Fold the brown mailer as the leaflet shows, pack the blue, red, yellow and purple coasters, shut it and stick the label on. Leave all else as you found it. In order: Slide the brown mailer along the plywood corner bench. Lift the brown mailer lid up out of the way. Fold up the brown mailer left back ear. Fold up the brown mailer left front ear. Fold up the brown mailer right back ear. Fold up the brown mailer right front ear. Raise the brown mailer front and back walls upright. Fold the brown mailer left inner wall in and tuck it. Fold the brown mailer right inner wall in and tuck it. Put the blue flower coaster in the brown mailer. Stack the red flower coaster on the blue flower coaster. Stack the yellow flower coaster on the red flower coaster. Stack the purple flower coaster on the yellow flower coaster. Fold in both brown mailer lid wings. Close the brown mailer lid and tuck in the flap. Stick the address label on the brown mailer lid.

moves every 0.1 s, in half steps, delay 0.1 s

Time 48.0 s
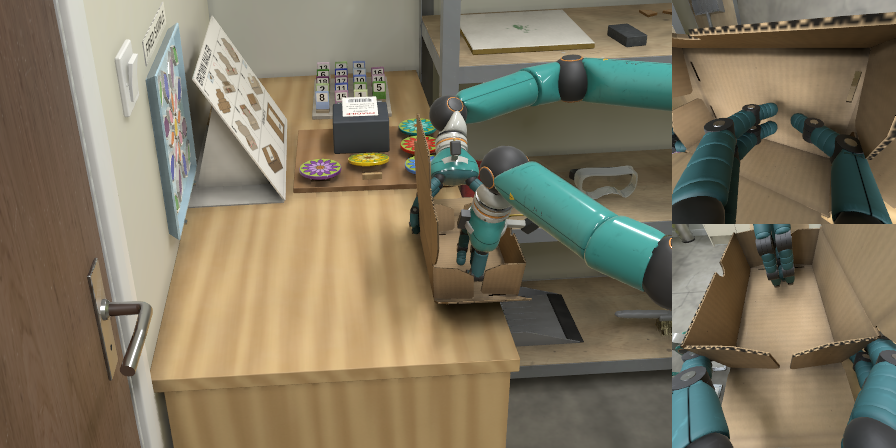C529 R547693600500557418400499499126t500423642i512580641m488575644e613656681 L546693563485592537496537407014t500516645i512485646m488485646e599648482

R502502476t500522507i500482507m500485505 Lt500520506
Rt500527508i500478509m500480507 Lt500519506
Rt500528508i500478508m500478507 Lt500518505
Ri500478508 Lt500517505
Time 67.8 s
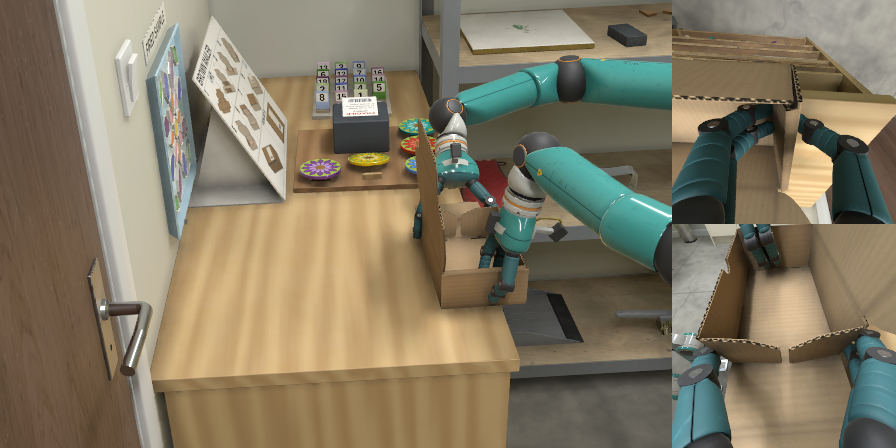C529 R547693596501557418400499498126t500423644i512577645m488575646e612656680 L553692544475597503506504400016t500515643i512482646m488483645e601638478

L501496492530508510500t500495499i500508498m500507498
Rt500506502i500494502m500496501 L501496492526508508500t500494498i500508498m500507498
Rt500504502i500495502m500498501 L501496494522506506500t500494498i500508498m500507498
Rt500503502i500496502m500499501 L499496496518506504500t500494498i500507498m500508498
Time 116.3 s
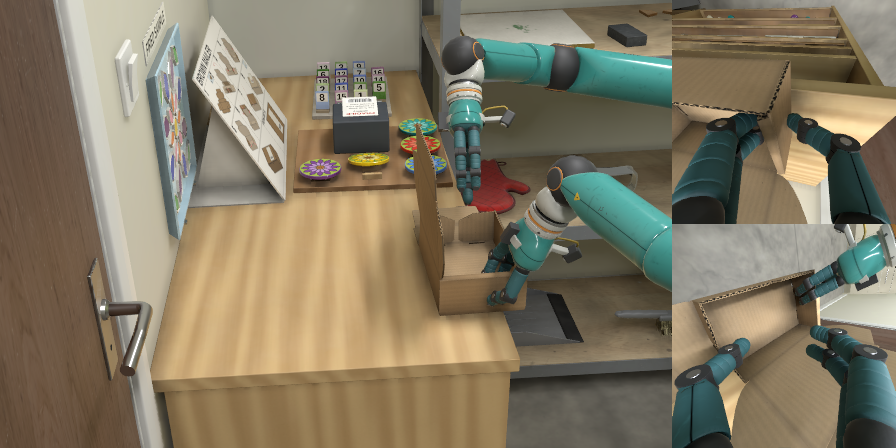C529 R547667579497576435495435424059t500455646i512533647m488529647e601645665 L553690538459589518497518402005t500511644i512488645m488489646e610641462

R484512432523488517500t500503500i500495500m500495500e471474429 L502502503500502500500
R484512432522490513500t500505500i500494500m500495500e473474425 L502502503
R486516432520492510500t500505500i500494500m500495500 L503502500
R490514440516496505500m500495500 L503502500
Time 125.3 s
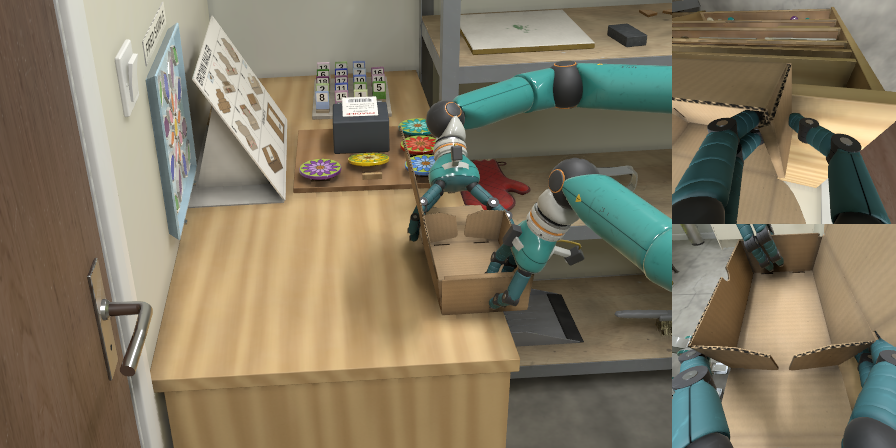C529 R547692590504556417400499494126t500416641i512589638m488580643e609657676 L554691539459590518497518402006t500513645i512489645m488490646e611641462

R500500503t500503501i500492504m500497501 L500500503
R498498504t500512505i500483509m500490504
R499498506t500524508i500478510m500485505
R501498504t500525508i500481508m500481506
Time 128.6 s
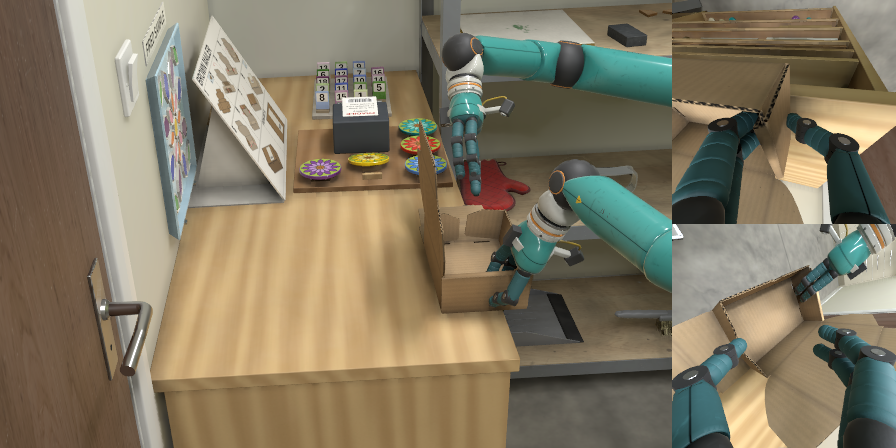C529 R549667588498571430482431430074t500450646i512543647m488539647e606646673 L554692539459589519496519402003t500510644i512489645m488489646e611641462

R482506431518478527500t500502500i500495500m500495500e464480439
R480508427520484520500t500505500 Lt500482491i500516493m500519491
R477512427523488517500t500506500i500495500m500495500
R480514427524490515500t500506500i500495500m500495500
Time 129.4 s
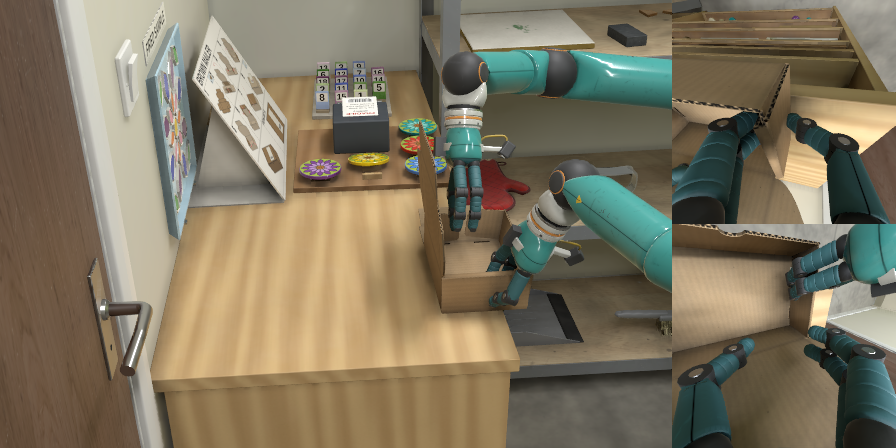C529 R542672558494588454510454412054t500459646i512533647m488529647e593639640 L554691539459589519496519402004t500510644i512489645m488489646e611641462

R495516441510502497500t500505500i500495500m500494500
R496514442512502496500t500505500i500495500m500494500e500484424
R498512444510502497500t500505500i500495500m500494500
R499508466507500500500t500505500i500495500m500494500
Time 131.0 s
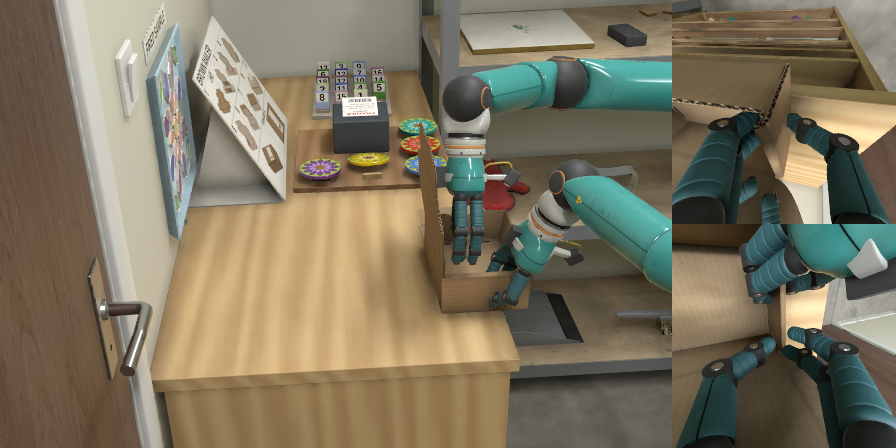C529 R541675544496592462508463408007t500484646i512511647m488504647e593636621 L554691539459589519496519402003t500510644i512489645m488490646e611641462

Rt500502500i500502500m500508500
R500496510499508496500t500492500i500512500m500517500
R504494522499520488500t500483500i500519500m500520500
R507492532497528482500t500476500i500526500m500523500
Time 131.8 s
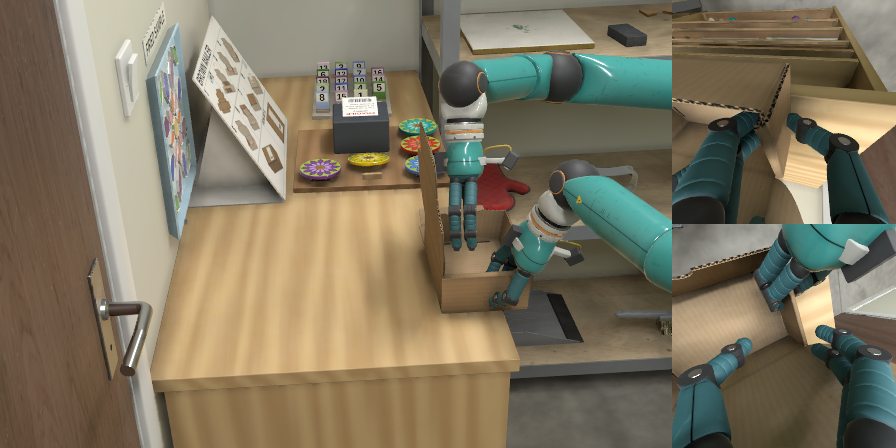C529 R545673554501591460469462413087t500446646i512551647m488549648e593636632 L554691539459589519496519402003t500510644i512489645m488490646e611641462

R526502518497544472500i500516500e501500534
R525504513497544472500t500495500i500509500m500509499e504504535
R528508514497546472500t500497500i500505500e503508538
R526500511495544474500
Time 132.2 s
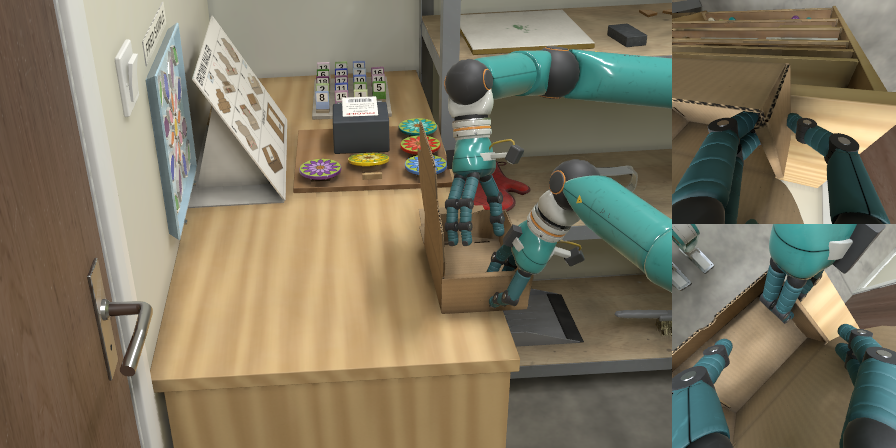C529 R550673557505590457439468428118t500433645i512567647m488567646e593637638 L554691539459589519496519402004t500510644i512489645m488490646e611641462

R525506506497542472500
R519504498496540475500
R514506492497538477500
R513506488497536477500
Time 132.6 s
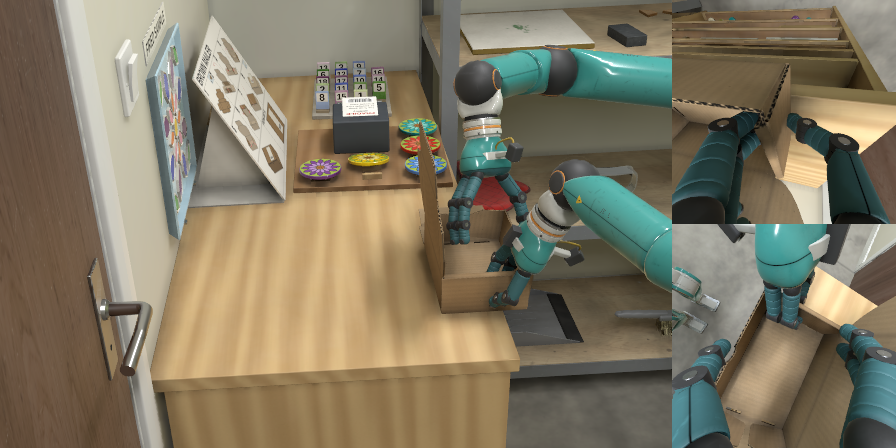C529 R555674557507587451412483456121t500430645i512568647m488568646e594639645 L554691539459589519496519402003t500510644i512489645m488490646e611641462

R511508484496532478500t500504500i500498500m500497500
R507506490498522487500t500505501i500498501m500497501
R502502496t500502500i500499500m500498500
Rt500503501i500498501m500497501
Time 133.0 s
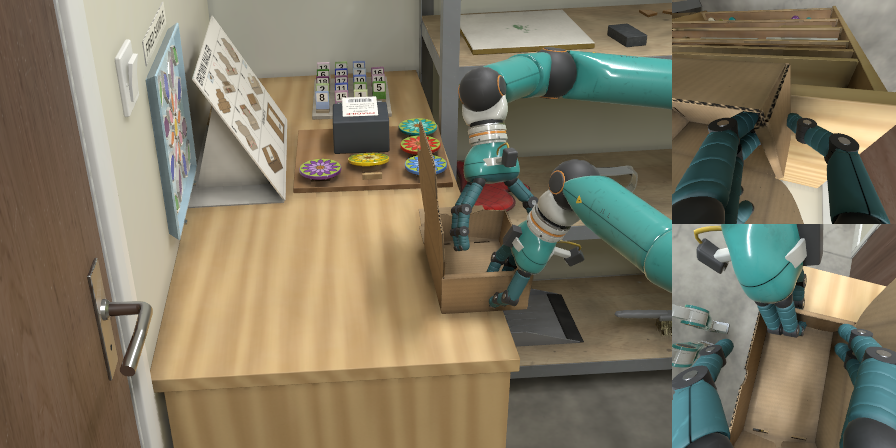C529 R557675555508586449405491472115t500434646i512567647m488566647e594640645 L554691539459589519496519402003t500510644i512489645m488490646e611641462

Rt500509502i500493502m500492502
Rt500499500i500500499m500499500
Rt500500499i500500499m500499500
Rt500504500i500497500m500496500
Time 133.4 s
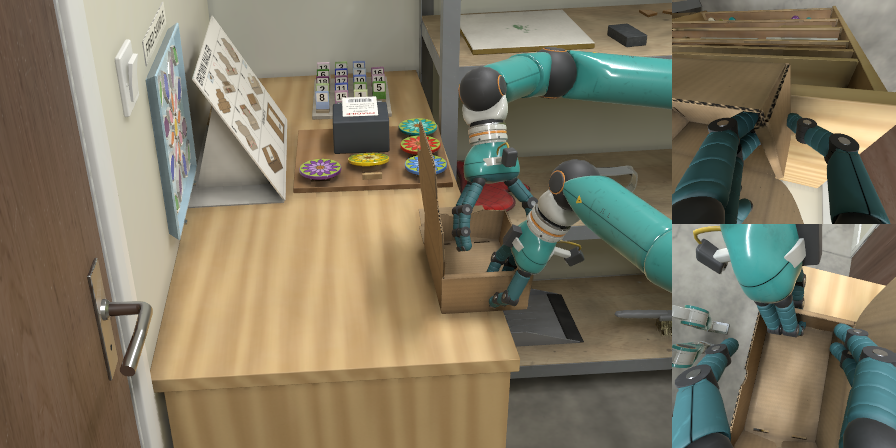C529 R557675555508586449405491471110t500436646i512564647m488562648e594640645 L554691539459589519496519402003t500510644i512489645m488490646e611641462

Rt500499499i500501499m500501499
R500504493t500497499i500500499m500503499
R501510484
R501512479
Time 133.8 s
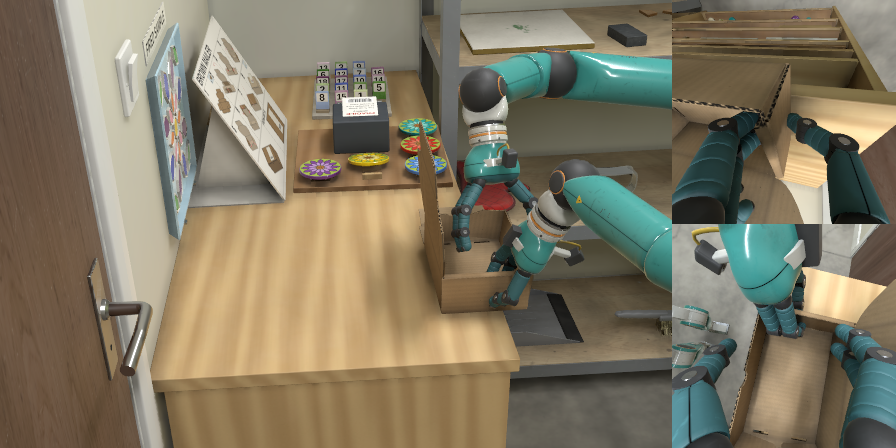C529 R557676554508586449405491471111t500435645i512564646m488563647e594640644 L554691539459589519496519402003t500510644i512489645m488490646e611641462

R500512480t500499500m500501500
R500508487
hold
R499500498
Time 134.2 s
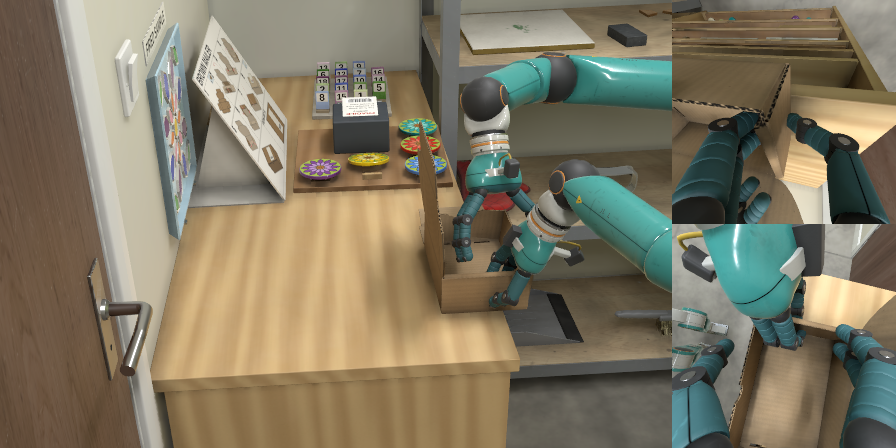C529 R557678551508586449405491471113t500434645i512564646m488564647e593641642 L554691539459589519496519402003t500510644i512489645m488490646e611641462

hold
hold
R500504497e500496500
R501512494500498500500e499498496
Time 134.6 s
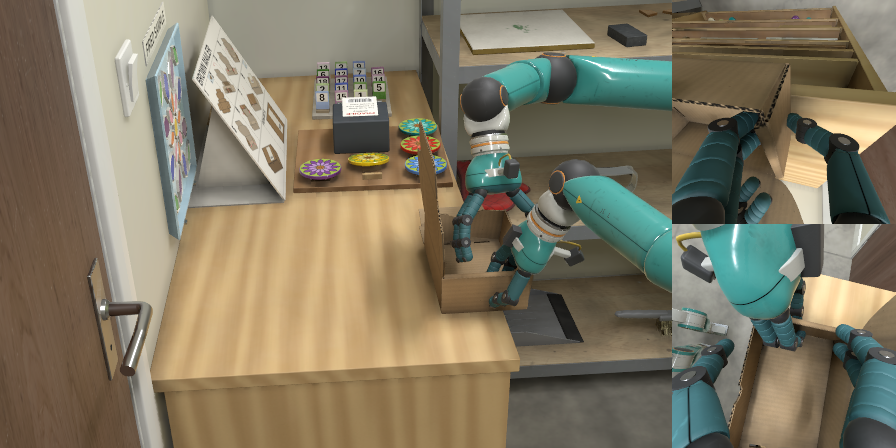C529 R557678550508586449405491471113t500434645i512564646m488564647e593641642 L554691539459589519496519402003t500510644i512489645m488490646e611641462

R501516494500496500500
R500518493500496500500t500501500m500499500
R499518496
R499514498500498503500i500499500
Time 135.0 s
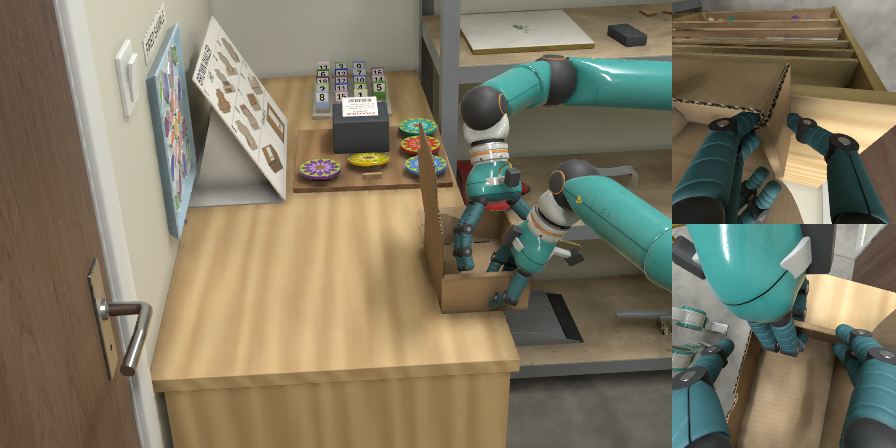C529 R557682549509586449405491469112t500435645i512564646m488564647e593642640 L554691539459589519496519402003t500510644i512489645m488490646e611641462

R498512501t500501500m500499500
R497512502t500502500i500496500m500498500
R496510501500498500500t500503501i500496501m500497501
R493506500500496500500t500510502i500491502m500493502
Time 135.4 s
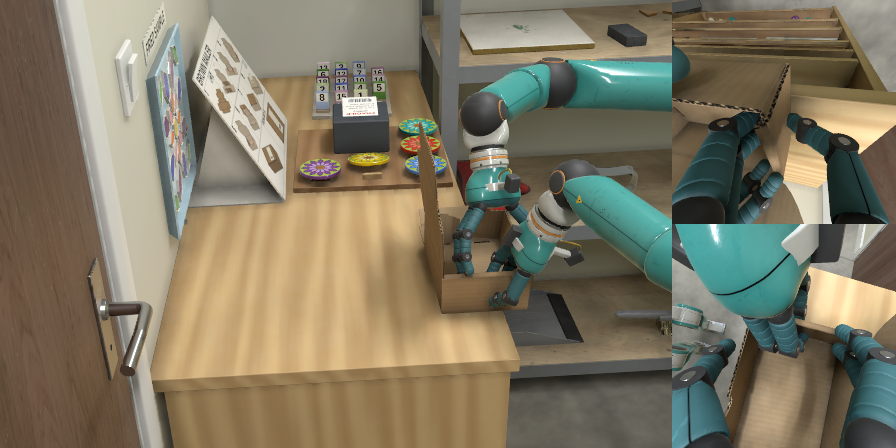C529 R557683549508585448406489468108t500437646i512562646m488562647e593643641 L554691539459589519496519402003t500510644i512489645m488490646e611641462

R490506500503496500500t500517502i500485503m500487502
R492506499503496500500t500521501i500482502m500484501
R492508499502496499500t500523500i500480502m500483501
R490506500502496499500i500482501m500489500
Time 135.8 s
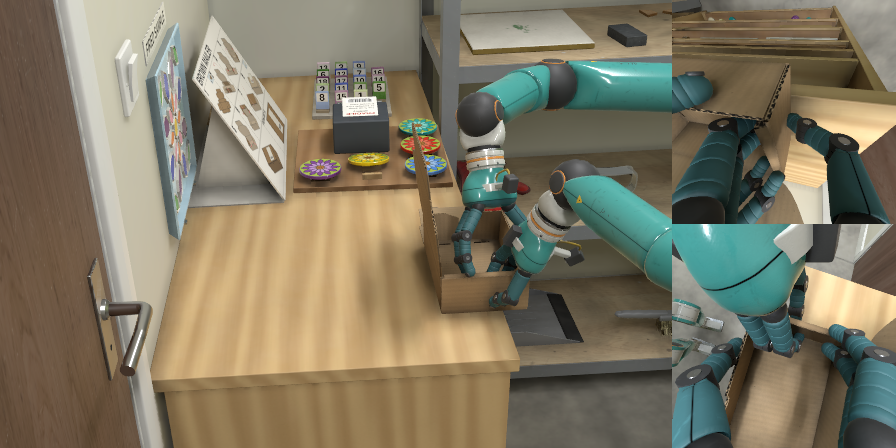C529 R556683549509585449407488464084t500449647i512555648m488546649e593644639 L554691539459589519496519402004t500510644i512489645m488490646e611641462

R491506502t500520498i500480499m500490499
R491506502m500493498
R492510503t500515498i500486499m500499499 L501506502
R491514504t500508499i500491499m500506499 L503508500
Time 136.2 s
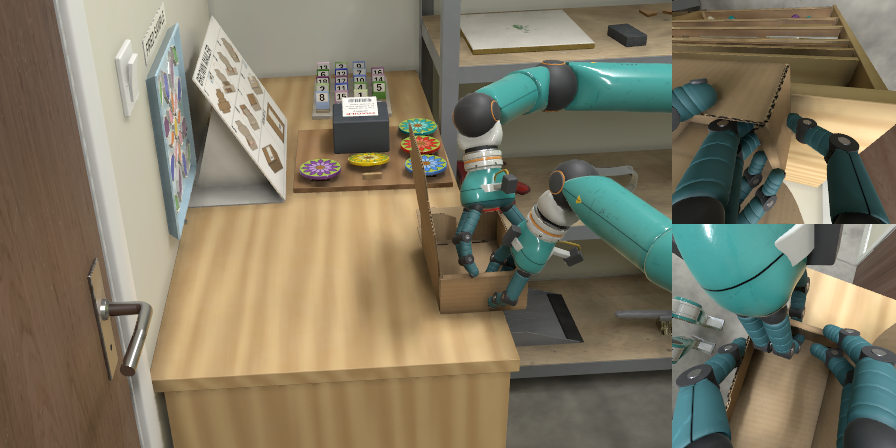C529 R555683549510585449408488462076t500451646i512551647m488537647e593644638 L553691539459589519496519402004t500510644i512489645m488490646e611641462

R490518507t500504500i500494500m500509500 L503510500
R490520507t500502500i500496500m500509500 L503514500
R492524509t500501500i500498500m500508500 L503516500
R492526509t500501500i500499500 L503518500
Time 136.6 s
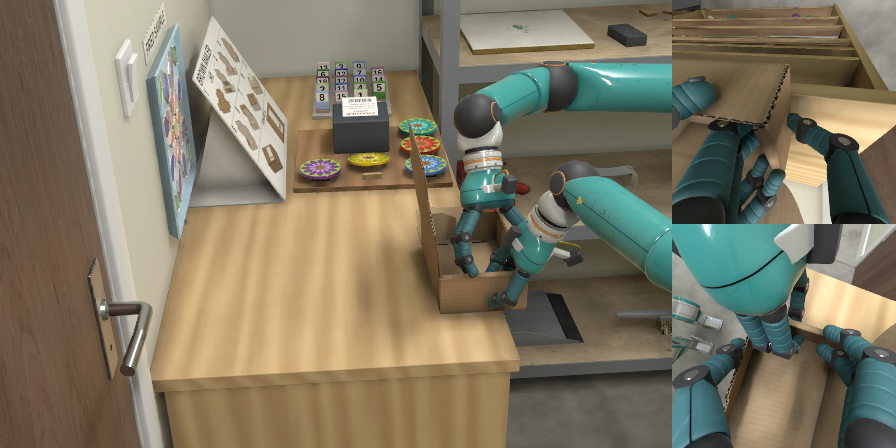C529 R555684548509585448408487462083t500448646i512551646m488547647e593644639 L553692539458589519496519402003t500510644i512489645m488490646e611642462

R490526510t500501500m500504500
R490526510505504496500t500499500i500500501m500503499
hold
Rm500502499 L503518500
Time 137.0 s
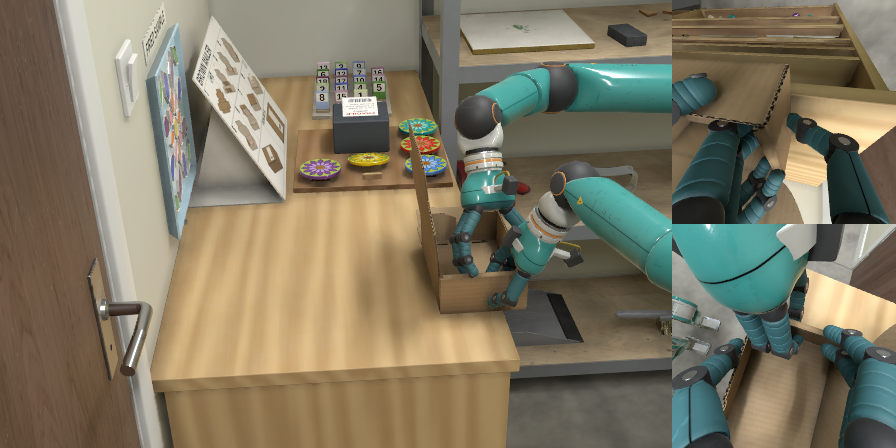C529 R555684548508584447409485462087t500447646i512550646m488551647e593645639 L553692539458589519496519402003t500510644i512489645m488490646e611642462

Ri500501501m500502500
R491524512508506491500
R492524513508506487500
R491526514508506484500t500499500
R491528514509508483500i500502501
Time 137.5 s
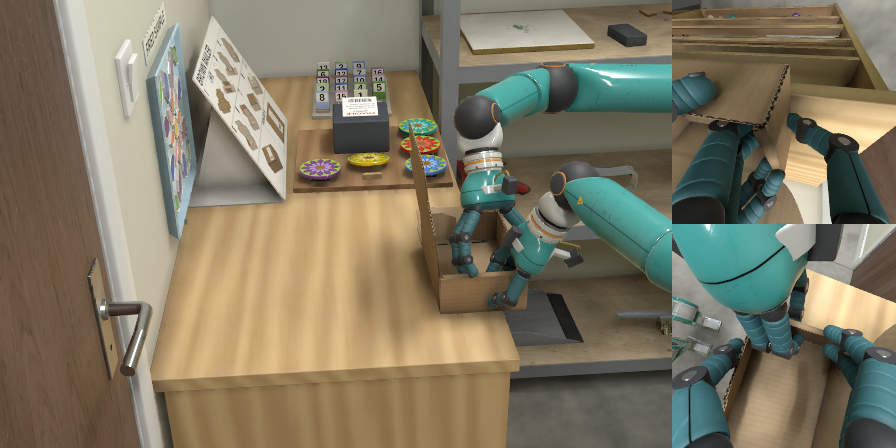C529 R555684549510584447408487462088t500447646i512551646m488553647e593645639 L553692539458589519496519402003t500510644i512489645m488490646e611642462

R491528517509508483500
R491530517509508483500i500502501m500501500
R489532518t500499500i500502501
R489534518512508489500
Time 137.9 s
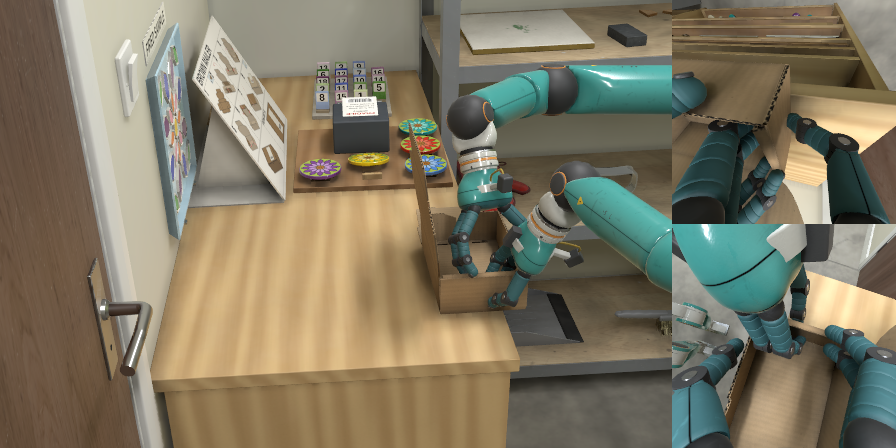C529 R556683549515583446408492463090t500446646i512552646m488553647e593645638 L553692539458589519496519402003t500510644i512489645m488490646e611642462

Ri500502501
Ri500503502
R489532518i500502502
R489526516510506493500
R490516513510504497500t500501500m500499500
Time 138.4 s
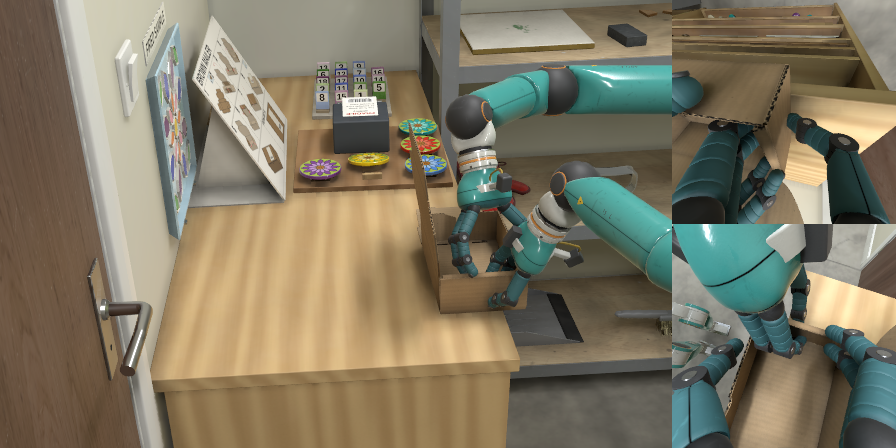C529 R556683549515583447408493462091t500445646i512553646m488553647e593645637 L553692539458589519496519402003t500510644i512489645m488490646e611642462

R493506510508502501500
R495496506507500502500
R495492506
R496496505i500504500
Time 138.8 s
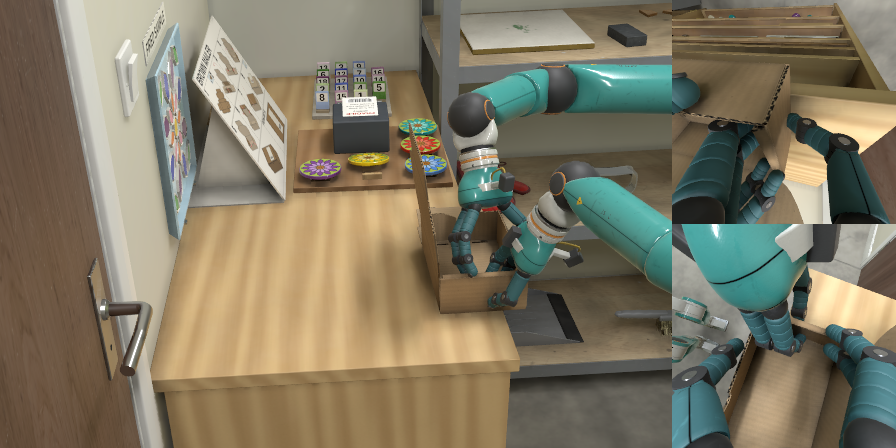C529 R555682550513585449409490460091t500445646i512554647m488553647e593644637 L553692539458589519496519402003t500510644i512489645m488490646e611642462

R496504505502504496500t500504500i500500499m500497500
R496512505501504494500t500508500i500496500m500494500
R495518506502504493500t500511500i500492500m500493500
R492524509504504492500t500509500i500493500
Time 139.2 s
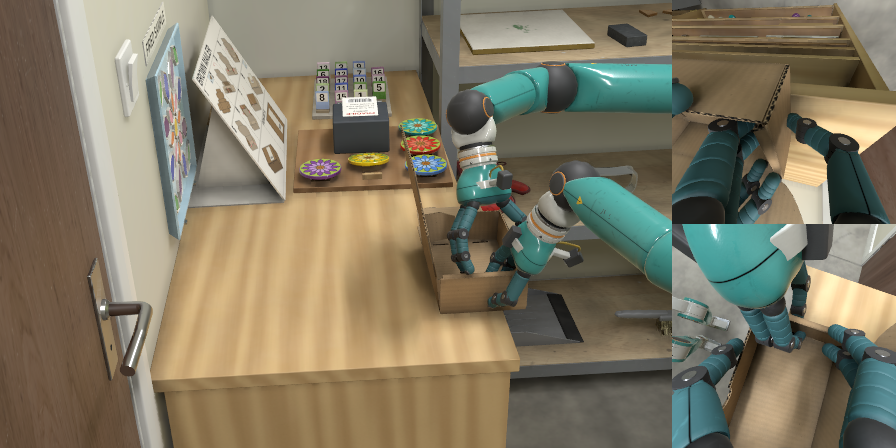C529 R555682550514585449408492462090t500446646i512556647m488551647e593644638 L553692539458589519496519402003t500510644i512489645m488490646e611642462

R490530510504506489500t500507500m500498500
R490536513506506488500t500504500i500495501m500501500
R490536513509506488500t500503500i500496501m500502500e500504493
R490536513t500502500i500497501m500503500
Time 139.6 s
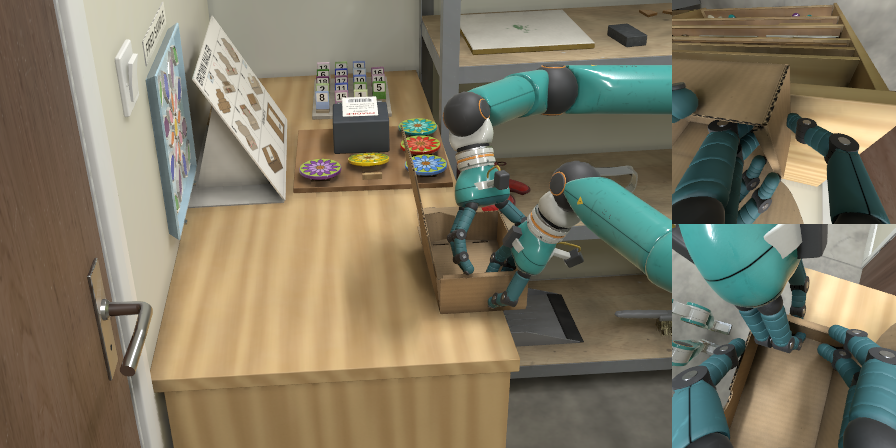C529 R555683550516583447408494462086t500448645i512556645m488547647e593645637 L553692539458589519496519402003t500510644i512489645m488489646e611642462

Rt500502500m500503500
Rt500501500i500498502
Rm500502500 Lt500484492i500515493m500518491
L503516500t500489495i500512495m500515493
L503514500t500492497i500509496m500512494
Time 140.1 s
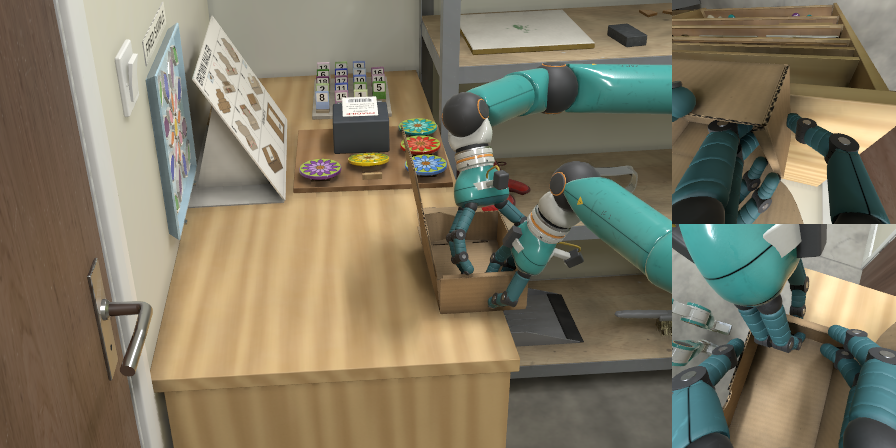C529 R555683550516583447408493462089t500447645i512556645m488550647e593644638 L553692539458589519496519402004t500510644i512489645m488489646e610642462

Rt500501500i500499501m500501500 L503512500t500494498i500507497m500510495
Lt500495499i500506498m500509496
Lt500496499i500506498m500509496
Lt500497499m500508497
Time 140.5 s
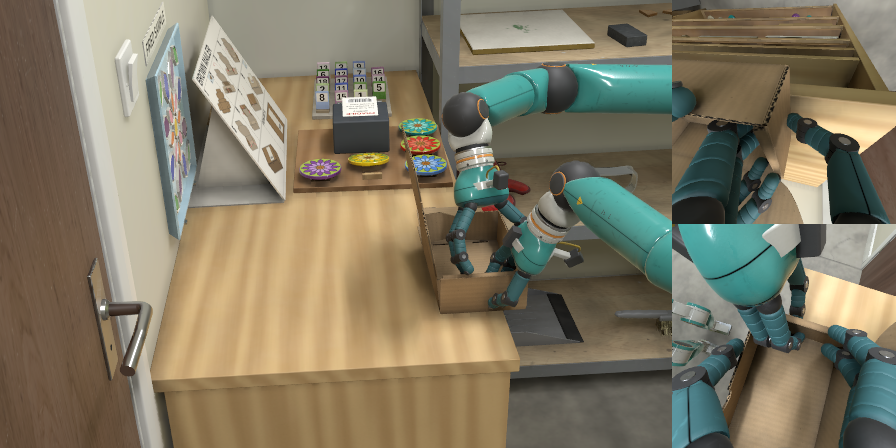C529 R555683550516583447408493462090t500446645i512555645m488551647e593645638 L553692539458589519496519402005t500511645i512488646m488489646e610642462

Li500505498m500507497
Lt500497499
Li500504498
Li500504499m500506498
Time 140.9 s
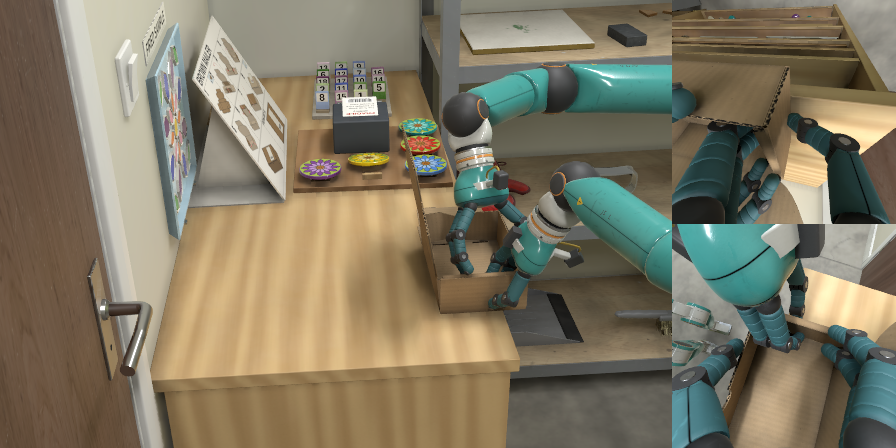C529 R555683550516583447408493462090t500446645i512555645m488551647e593645638 L553692539458589519496519402006t500511645i512488646m488489646e610642462

L500508500t500497499i500503499m500505498
L500506500t500499500i500501500m500502500
L500502500t500501500i500500499m500499500
L500500500t500502500i500498500m500498500
Lt500503500i500497500m500497500
Lt500504500i500496500m500496500
Li500497500
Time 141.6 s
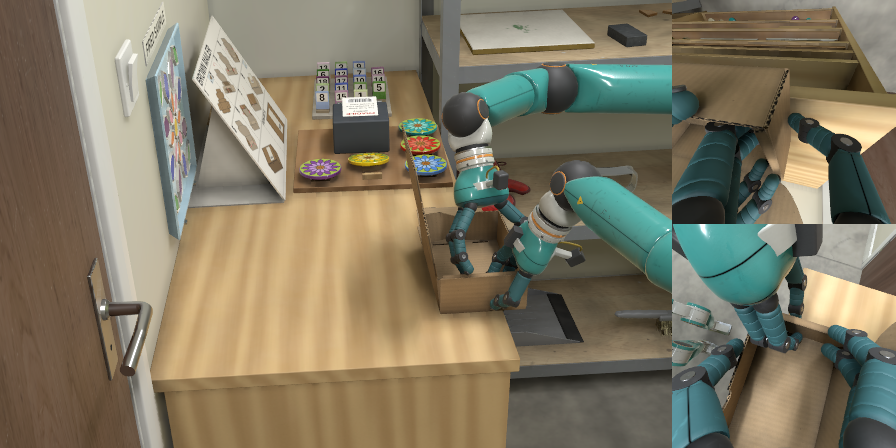C529 R555683550516583447408493462090t500446645i512555645m488551647e593644638 L554692539459589519496519402011t500514645i512485646m488486646e611642462

Lt500504500
Lm500498500
hold
Li500499500
hold
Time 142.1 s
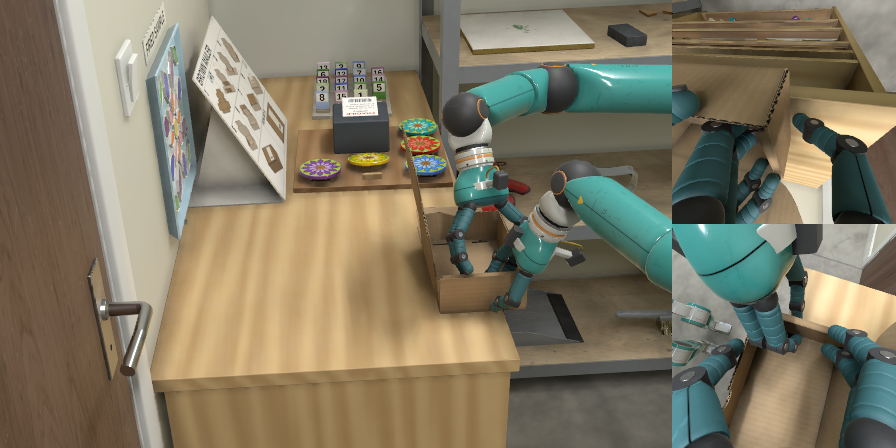C529 R555683550516583447408493462090t500446645i512555645m488551647e593644638 L554692539459589519496519402019t500518645i512482646m488482647e611642462

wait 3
L493506500
hold
hold
L496500501500500497500t500501500m500499500
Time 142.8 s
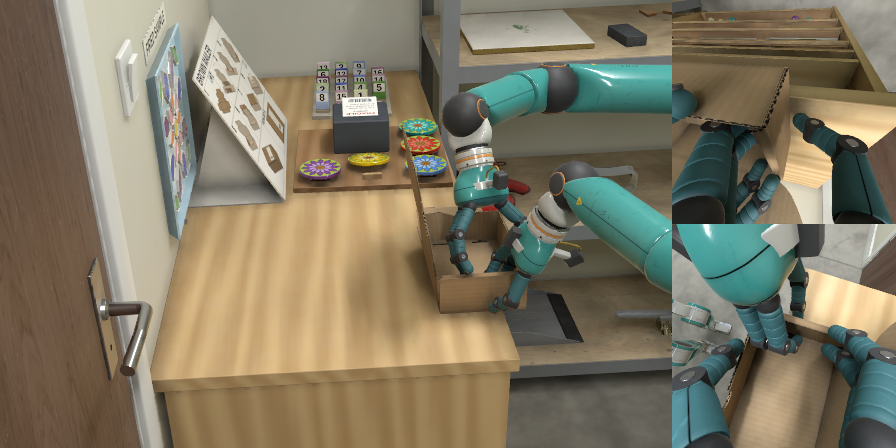C529 R555683550516583447408493462090t500446645i512555645m488551647e593644638 L554692539459589519496519402019t500518645i512482646m488482647e610642462

L494478499501500492500
L493456498505500486500i500499500m500501500
L494452495513502478500t500497499i500502500m500503499
Rt500500501m500502500 L494460492524504469500t500498500m500502500
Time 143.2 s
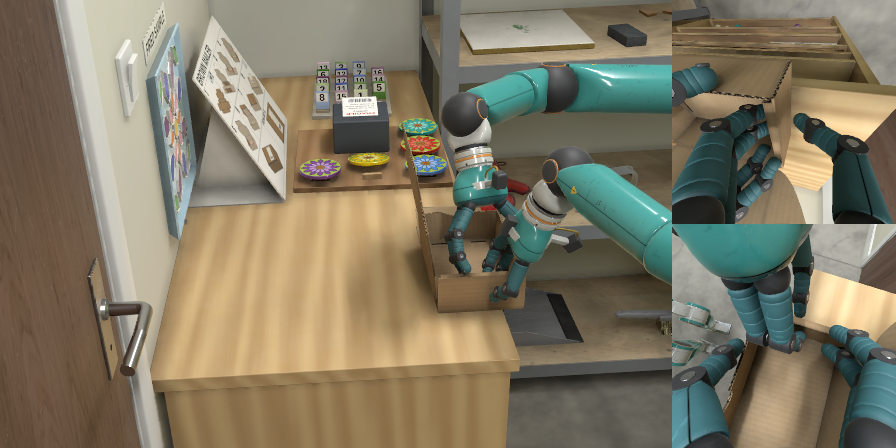C529 R554683551515583447407493463090t500447645i512557645m488551647e593644638 L553684539469592524498524403019t500519645i512482646m488483646e610639463

Rt500502501i500497502m500499500 L493466490536506465500t500497499m500503499
Rt500500501m500501500 L492472489539508465500t500493498i500506498m500506498
Rm500501500 L494484492526506478500t500486495i500512496m500512496
Rt500501500m500499500 L498498497508502491500t500486494i500512496m500512496
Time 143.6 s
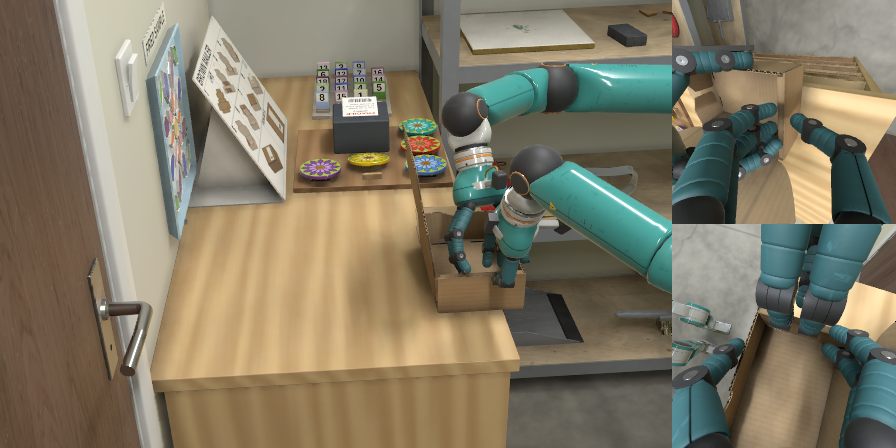C529 R554683551515584447407493463090t500446646i512557645m488551647e593644638 L553678537490588547501547412006t500511643i512488645m488488645e611641461

Rt500500499m500501500 L497506500t500503503i500499502m500499502
L496508498t500505503i500497502m500496502
Rt500501500m500499500 L496514498t500498500i500502500m500502500
Rt500501500m500501500 L498522497t500502501i500499501m500499501
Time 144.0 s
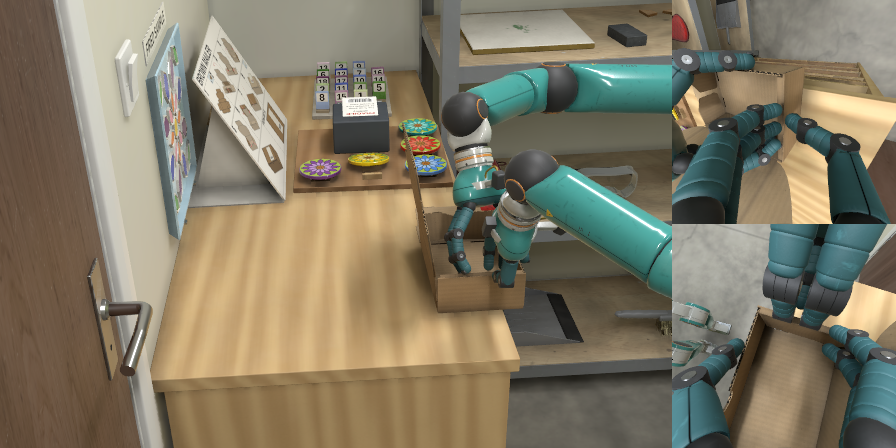C529 R554683551515583447407493463090t500447645i512557645m488552647e593644638 L553679537491588547502547412002t500510643i512490645m488490645e612642460

L498528494t500496499i500503499m500504499
Rt500501500m500499500 L498532494t500504502i500498501m500497501
Rt500499500m500501500 L498532497t500498500i500503500m500502500
Rt500500501m500500499 Lt500494497i500508499m500504498
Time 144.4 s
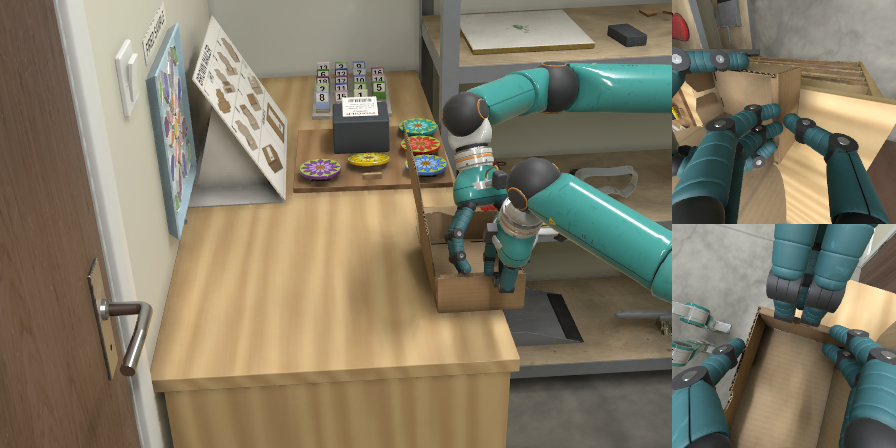C529 R554683551515584447407493463090t500447645i512557645m488552647e593644638 L553680536490587548501548412002t500509644i512488644m488491645e612643459

R494534509510504490500 Lt500493497m500505498
Rt500499500i500495502m500501500 Lt500496498i500508499
Ri500494502 Lt500499500m500501500
Rt500499499i500493502 Lt500500501i500507500
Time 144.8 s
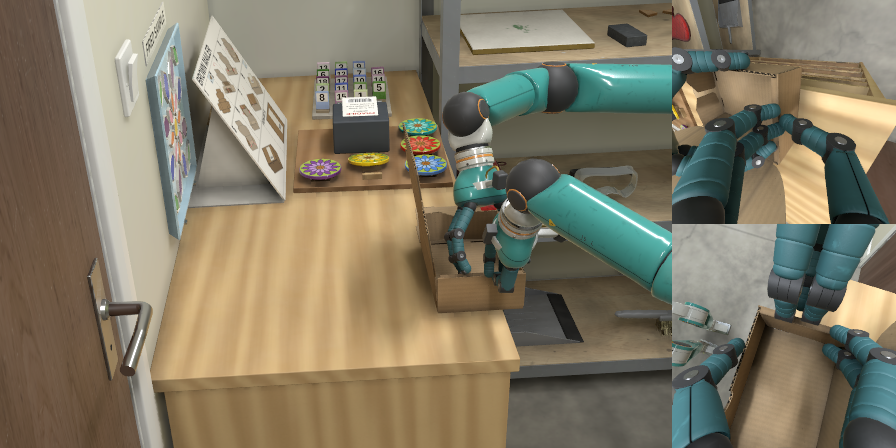C529 R554683551515584447407493463091t500446646i512557645m488552646e593645638 L553680536491587548502549413000t500504641i512488644m488494644e612643459

Lt500501500i500506500
Ri500492503 Lt500501500m500501500
Ri500491503 Lt500508503i500501503m500495502
Ri500490503
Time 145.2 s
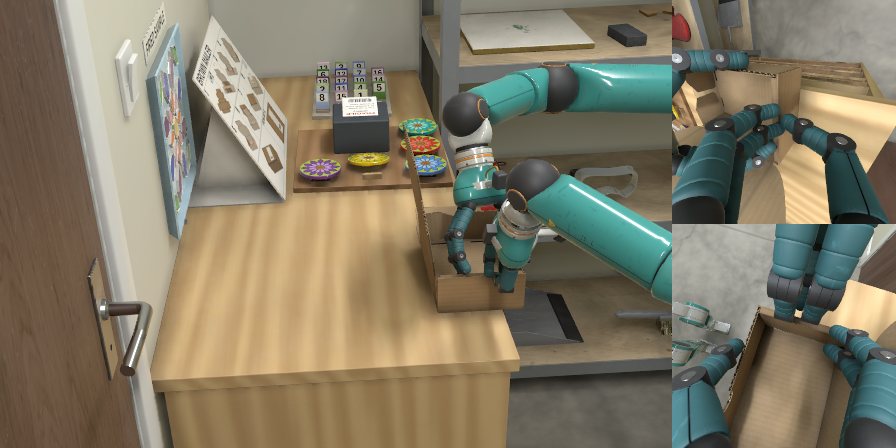C529 R554683551515584447407493463092t500446645i512557645m488553647e593645638 L553680536491587548502549413000t500505642i512488644m488494644e612643459

Lt500506503i500501504
Ri500489502 Li500502503
Li500503503
Ri500488502 L497526502i500502502
L492516503i500502502e495496506
